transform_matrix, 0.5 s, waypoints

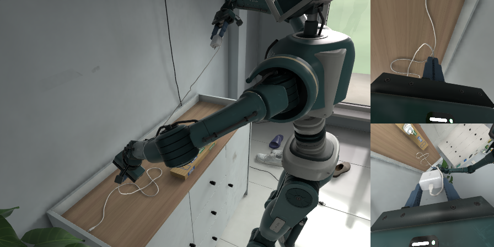R 475 -270 527, -1 78 -62, -88 29 38, 51. L 562 394 134, 56 -2 -83, 83 1 56, 2. Base. Camera -104 895 809, 49 -71 -50, -84 -53 -8
right matrix: -0.476 -0.879 -0.007 0.475 -0.552 0.292 0.781 -0.270 -0.685 0.376 -0.624 0.527; gripper: 0.051
left matrix: 0.003 0.826 0.563 0.562 1.000 0.010 -0.020 0.394 -0.023 0.563 -0.826 0.134; gripper: 0.002
base: 0.000 0.000 0.000

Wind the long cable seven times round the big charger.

right matrix: -0.476 -0.879 -0.009 0.475 -0.552 0.291 0.781 -0.274 -0.685 0.376 -0.624 0.530; gripper: 0.012
left matrix: 0.003 0.825 0.566 0.562 1.000 0.009 -0.019 0.394 -0.021 0.566 -0.824 0.134; gripper: 0.000
